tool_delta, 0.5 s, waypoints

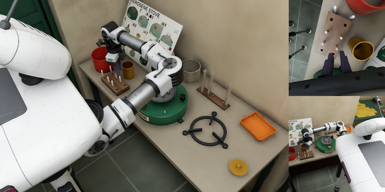R -195 867 994, 0 100 0, 31 0 95, 17. Base. Camera 1773, -6 73 68, 100 8 0

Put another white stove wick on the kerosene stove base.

R501501546500500499500 B500500500
